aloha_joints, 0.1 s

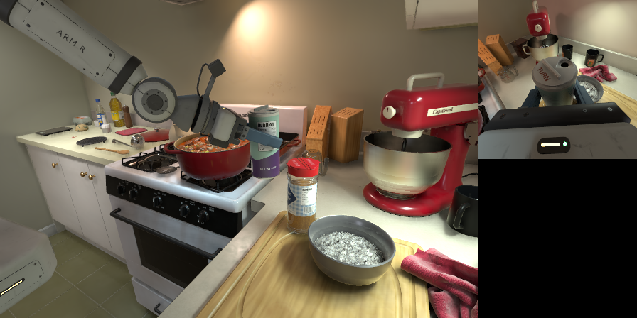R joints -40 23 111 1 -19 0, 589 440 279, 70 58 -41, 63 -78 -2, 58. Torso joints 591. Camera 747 -29 418, -41 84 -35, 91 42 -6
[-0.696, 0.399, 1.929, 0.020, -0.331, 0.001, 0.53, 0.591]

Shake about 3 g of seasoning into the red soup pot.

[-0.786, 0.394, 1.943, 0.098, -0.353, -0.062, 0.51, 0.591]
